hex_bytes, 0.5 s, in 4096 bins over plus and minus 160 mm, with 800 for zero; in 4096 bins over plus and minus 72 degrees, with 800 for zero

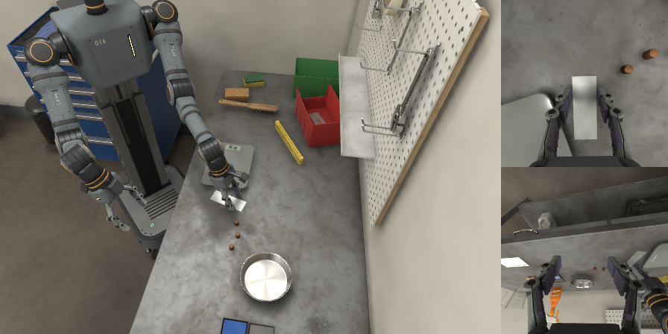R -346 854 557, 42 90 -14, 32 0 95, 80. L -60 983 700, 28 95 -14, -44 0 -90, 44. Camera 1003, 0 76 66, 100 0 0

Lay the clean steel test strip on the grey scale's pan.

8018007FE8008008003D983D7BB69C800800800B81
